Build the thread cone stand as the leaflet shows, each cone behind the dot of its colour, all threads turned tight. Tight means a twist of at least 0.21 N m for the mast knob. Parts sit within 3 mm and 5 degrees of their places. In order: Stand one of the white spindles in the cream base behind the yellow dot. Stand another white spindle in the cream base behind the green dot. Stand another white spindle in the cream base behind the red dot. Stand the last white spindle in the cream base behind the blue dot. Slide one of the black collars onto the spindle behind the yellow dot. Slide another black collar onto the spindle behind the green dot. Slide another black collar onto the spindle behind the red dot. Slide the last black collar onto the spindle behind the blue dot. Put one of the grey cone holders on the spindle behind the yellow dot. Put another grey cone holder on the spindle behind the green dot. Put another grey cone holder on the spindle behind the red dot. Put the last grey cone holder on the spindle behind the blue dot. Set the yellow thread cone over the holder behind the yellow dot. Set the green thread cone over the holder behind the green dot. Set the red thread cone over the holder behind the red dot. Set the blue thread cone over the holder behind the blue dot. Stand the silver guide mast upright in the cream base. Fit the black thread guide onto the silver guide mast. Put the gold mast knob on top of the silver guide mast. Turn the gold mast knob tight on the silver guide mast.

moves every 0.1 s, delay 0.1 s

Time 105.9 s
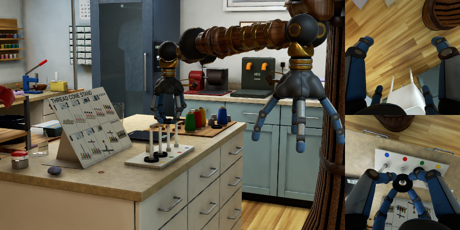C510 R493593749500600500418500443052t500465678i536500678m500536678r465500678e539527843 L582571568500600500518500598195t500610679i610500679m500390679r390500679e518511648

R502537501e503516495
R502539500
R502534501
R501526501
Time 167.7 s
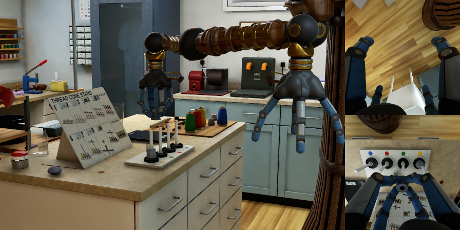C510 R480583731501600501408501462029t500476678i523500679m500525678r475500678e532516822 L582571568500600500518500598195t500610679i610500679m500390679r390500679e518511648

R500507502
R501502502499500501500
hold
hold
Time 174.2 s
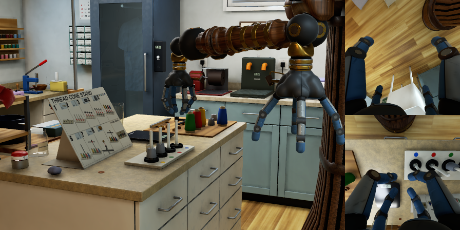C510 R505588788499600499408499461047t500467679i533500679m500533678r467500678e558524879 L582571568500600500518500598195t500610679i610500679m500390679r390500679e518511648

R523501562501500499500e544499540
R522501562e546498537
R522500562e549499534
R522499562e550496531
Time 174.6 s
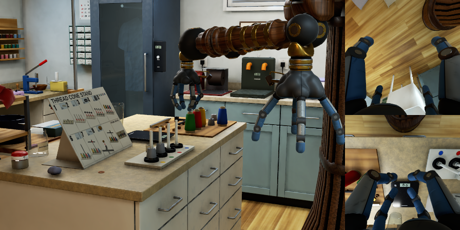C510 R514588815499600500408499461047t500467679i533500679m500533678r467500678e579523898 L582571568500600500518500598195t500610679i610500679m500390679r390500679e518511648

R523500562e550494527
R523500562e551497523
R523500562e550496519
R522500561e549495516
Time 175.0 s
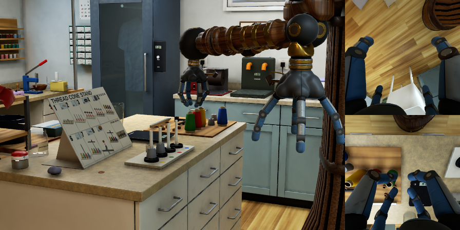C510 R523588843500600500408499461047t500467679i533500679m500533678r467500678e603522911 L582571568500600500518500598195t500610679i610500679m500390679r390500679e518511648

R522499561e548494513
R522499561e546494510
R522500561e543494507
R522500561e541494505
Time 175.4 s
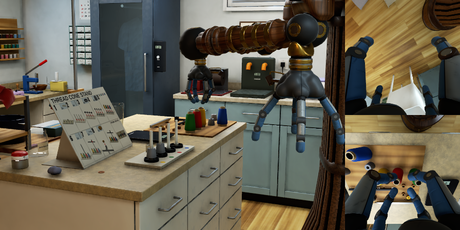C510 R533588870500600499408500461047t500467679i533500679m500533678r467500678e626520918 L582571569500600500518500598195t500610679i610500679m500390679r390500679e518511648

R522499561e537494503
R522499561e532495501
R522499560e529495500
R523499560e526495499
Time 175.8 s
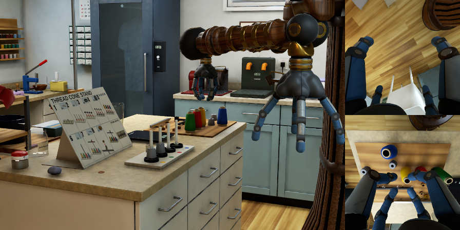C510 R542588897500600499408500461047t500467679i533500679m500533678r467500678e644518919 L582571569500600500518500598195t500610679i610500679m500390679r390500679e518511648

R522499560e523495499
R521500557e518495499
R519500552e514496499
R516502542e509498499
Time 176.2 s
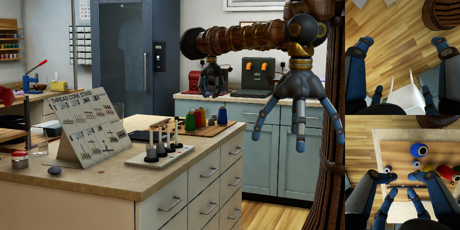C510 R551588924500600499408500461047t500467679i533500679m500533678r467500678e655516919 L582571569500600500518500598195t500610679i610500679m500390679r390500679e518511648

R511509529e504503499
R507513517e501505499
R503513507
R501508501
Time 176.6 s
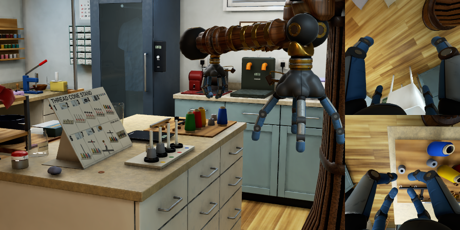C510 R556592938500600499408500461047t500467679i533500679m500533678r467500678e658516918 L582570569500600500518500598195t500610679i610500679m500390679r390500679e518511648

R501503499
hold
R501499498
hold
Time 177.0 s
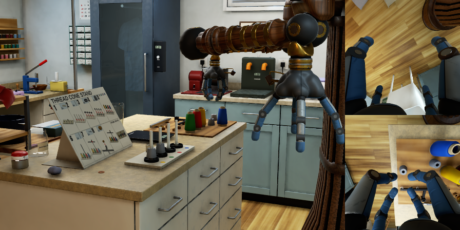C510 R556594939500600500408500462047t500467679i533500679m500533678r467500678e658518918 L582571569500600500518500598195t500610679i610500679m500390679r390500679e518511648

hold
hold
R501499498
R501499497
hold
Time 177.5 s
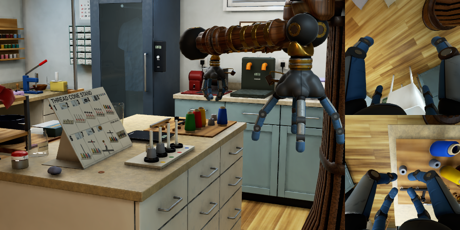C510 R556594939500600500408500462047t500467679i533500679m500533678r467500678e658518918 L582571569500600500518500598195t500610679i610500679m500390679r390500679e518511648

hold
R500504499
R500509499
R500518498
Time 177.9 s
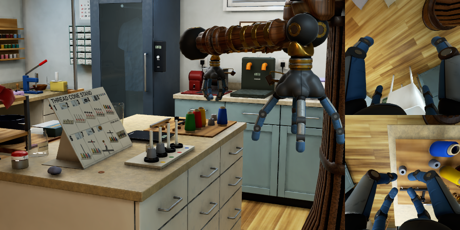C510 R556595938500600500408500462047t500467679i533500679m500533678r467500678e658518918 L582571569500600500518500598195t500610679i610500679m500390679r390500679e518511648

R500527498
R500535499e496517497
R501538500e495517497
R501534499e496518496
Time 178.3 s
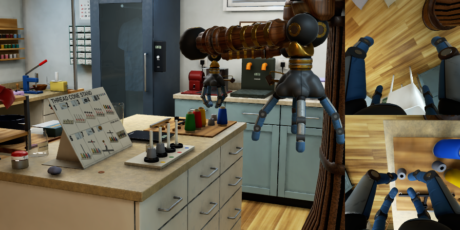C510 R555607938500600500408500462047t500467679i533500679m500533678r467500678e657524917 L582571569500600500518500598195t500610679i610500679m500390679r390500679e518511648

R501528499e497516496
R501518499e497509498
R501511499
R501504500
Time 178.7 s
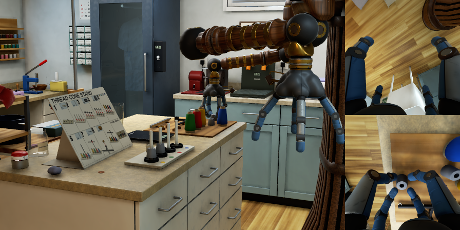C510 R555620938500600500408500461047t500467679i533500679m500533678r467500678e656531916 L582571569500600500518500598195t500610679i610500679m500390679r390500679e518511648

hold
R501499499
Rt500505500i495500500m500496500r504500500
hold
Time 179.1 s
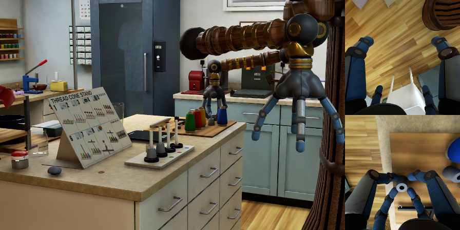C510 R555621938500600500408500461047t500467679i533500679m500533678r467500678e656531915 L582571569500600500518500598195t500610679i610500679m500390679r390500679e518511648

Rt500505500i495500500
Rt500505500i495500500m500496500r504500500
Rt500505500i495500500
Rt500505500i495500500m500496500r504500500
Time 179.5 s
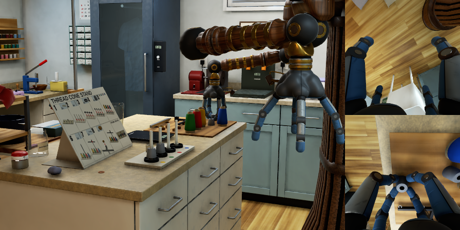C510 R555621938500600500408500461035t500474679i527500679m500528678r472500678e656532915 L582571569500600500518500598195t500610679i610500679m500390679r390500679e518511648

Rt500505500i495500500m500496500r504500500
Rt500501499i498500499m500499499r501500499
Rt500505496i492500495m500493496r507500496
Rt500510494i486500492m500486493r514500493
Rt500512494i483500491m500483492r517500492
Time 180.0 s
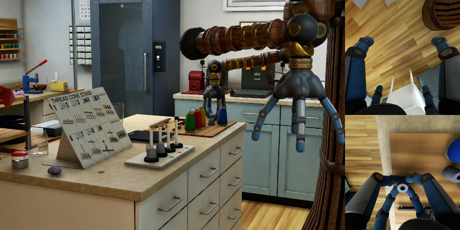C510 R555621938500600500408500462030t500477678i524500678m500527678r474500678e656531915 L582571569500600500518500598195t500610679i610500679m500390679r390500679e518511648

hold
Rm500484492
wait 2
R501494500
R500486499
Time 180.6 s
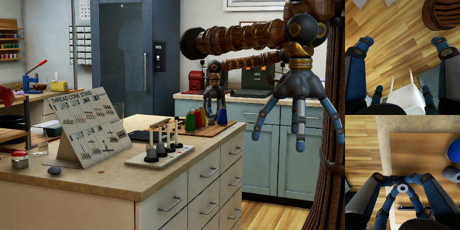C510 R555621938500600500408500461029t500478678i523500678m500526678r475500678e656532915 L582571569500600500518500598195t500610679i610500679m500390679r390500679e518511648

R500476498
R500467496
R498462490e499480505
R495461483
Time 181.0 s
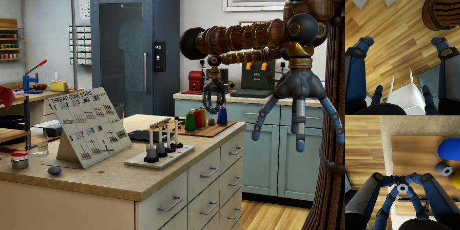C510 R555610937500600500408500462029t500478678i523500678m500526678r475500678e657527916 L582570569500600500518500598195t500610679i610500679m500390679r390500679e518511648

R490465473
R486471462
R483480451e484494503
R480487444e478496503
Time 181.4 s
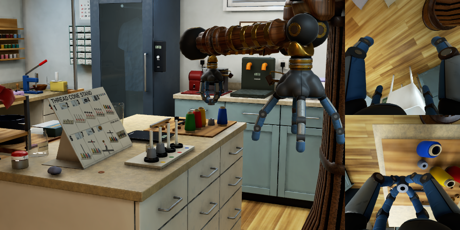C510 R550596923500600501408500462029t500478678i523500678m500526678r475500678e655521918 L582571569500600500518500598195t500610679i610500679m500390679r390500679e518511648

R478492440e471501502
R478494439e467504501
R479494440e465504500
R479494440e462503499
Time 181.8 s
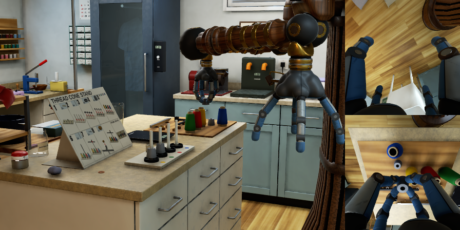C510 R540592897500600501408501462029t500478678i523500678m500526678r475500678e644520919 L582571569500600500518500598195t500610679i610500679m500390679r390500679e518511648

R479495440e458504497
R479495440e455505495
R478494440e451505492
R478494440e450504490
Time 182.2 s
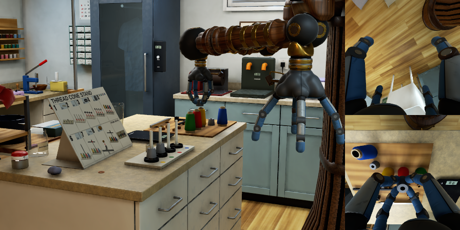C510 R531590870500600501408501462029t500478678i523500678m500526678r475500678e627521918 L582571569500600500518500598195t500610679i610500679m500390679r390500679e518511648

R479494441e449503487
R479495441e447503483
R479495440e445501479
R479494441
